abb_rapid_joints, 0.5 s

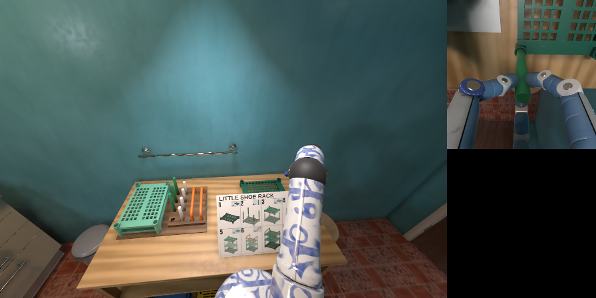R joints 22 50 -18 66 16 64 -12, 563 -315 178, 3 -2 -100, 88 -48 3, 12, tips 0 -13 145, 12 7 146, -12 7 146. Torso joints 583. Base. Camera 28 144 826, 83 -7 -56, -8 -100 0
MoveAbsJ [22.2,50.4,-18.4,66.2,15.8,64.0,-12.2], vmax, fine, tool0;
g_MoveTo 11.5;
Set_thumb [0.0,-12.7,145.1];
Set_index [12.5,7.0,145.7];
Set_middle [-12.4,7.1,145.6];
Set_torso [582.6];
Set_base [0.0,0.0,0.0];

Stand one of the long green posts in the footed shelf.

MoveAbsJ [22.2,50.5,-18.4,66.2,15.8,64.1,-12.2], vmax, fine, tool0;
g_MoveTo 24.0;
Set_thumb [0.0,-21.0,145.5];
Set_index [19.6,11.1,146.3];
Set_middle [-18.7,11.1,146.2];
